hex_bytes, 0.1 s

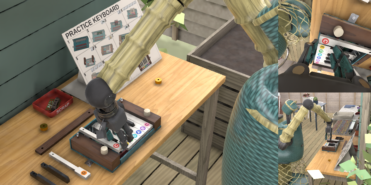R -62 968 1033, 19 95 25, -80 1 60, 47. Camera 1049, 0 61 79, 100 0 0

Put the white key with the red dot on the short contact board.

80F80382E800800800AAC
